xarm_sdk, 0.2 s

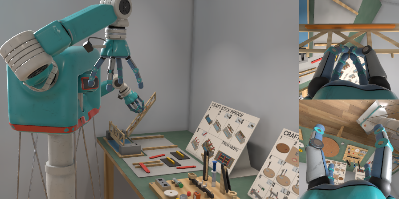R 309 -371 480, 0 0 -100, 0 100 0, 126, tips 0 -73 123, 72 0 123, 0 72 123, -72 0 123. L 237 599 198, 55 32 -77, -18 95 27, 6, tips 0 11 122, 11 0 123, 0 -9 120, -9 0 120. Base. Camera 541 -1416 633, -12 98 -18, 99 13 2
right.set_servo_cartesian([309.1, -370.6, 480.1, -180.0, -0.1, -180.0])
right.set_gripper_position(850)
right.move_thumb(0.0, -72.6, 123.2)
right.move_index(72.4, 0.0, 123.3)
right.move_middle(0.0, 72.4, 123.3)
right.move_ring(-72.4, 0.0, 123.3)
left.set_servo_cartesian([236.6, 599.0, 197.9, 160.6, 35.6, 178.9])
left.set_gripper_position(42)
left.move_thumb(0.0, 10.6, 121.6)
left.move_index(10.6, 0.0, 122.7)
left.move_middle(0.0, -9.1, 120.4)
left.move_ring(-8.9, 0.0, 120.2)
base.move(0.0, 0.0, 0.0)

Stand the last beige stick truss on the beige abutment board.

left.set_servo_cartesian([221.2, 596.2, 192.8, 174.1, 38.7, 201.6])
left.set_gripper_position(3)
left.move_thumb(0.0, -8.4, 107.6)
left.move_index(-20.2, 0.0, 97.7)
left.move_middle(0.0, 17.9, 99.4)
left.move_ring(17.1, 0.0, 100.2)
